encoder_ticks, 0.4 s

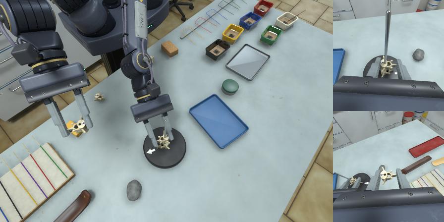R joints 14 12 -7 100 -44 13 28, 562 -447 239, 72 -25 -64, -32 -95 0, 39. L joints -54 87 -29 43 -36 21 63, 658 -290 83, 78 -26 -57, -32 -95 0, 39. Torso joints 527. Camera 815 -429 611, -36 35 -87, 68 74 2
2205,2188,1967,3188,1549,2196,2365,39,1439,3043,1723,2542,1641,2290,2762,39,527

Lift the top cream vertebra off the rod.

2205,2188,1967,3188,1549,2196,2365,34,1445,2959,1787,2525,1658,2372,2661,34,527
